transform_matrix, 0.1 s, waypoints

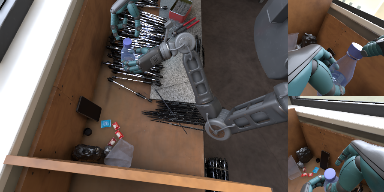R 570 66 327, -18 52 -84, 96 29 -2, 33, tips 15 14 124, 15 80 126, 7 44 74, -10 40 66. L 571 84 222, 82 -33 -47, -38 -93 0, 42, tips 14 -17 124, 21 -74 125, 4 -75 126, -13 -73 122. Base. Camera 468 478 775, 4 -39 -92, -99 -11 0
right matrix: -0.229 0.957 -0.175 0.570 0.805 0.288 0.518 0.066 0.547 -0.022 -0.837 0.327; gripper: 0.033; thumb: 0.015 0.014 0.124; index: 0.015 0.080 0.126; middle: 0.007 0.044 0.074; ring: -0.010 0.040 0.066
left matrix: 0.431 -0.377 0.820 0.571 -0.179 -0.926 -0.332 0.084 0.884 -0.004 -0.467 0.222; gripper: 0.042; thumb: 0.014 -0.017 0.124; index: 0.021 -0.074 0.125; middle: 0.004 -0.075 0.126; ring: -0.013 -0.073 0.122
base: 0.000 0.000 0.000

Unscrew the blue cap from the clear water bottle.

right matrix: 0.126 0.992 0.013 0.567 0.954 -0.124 0.272 0.080 0.271 -0.022 -0.962 0.318; gripper: 0.034
left matrix: 0.456 -0.200 0.867 0.572 -0.097 -0.980 -0.176 0.089 0.885 -0.004 -0.466 0.213; gripper: 0.027; thumb: 0.018 -0.048 0.116; index: 0.021 -0.057 0.121; middle: 0.004 -0.065 0.123; ring: -0.012 -0.070 0.122
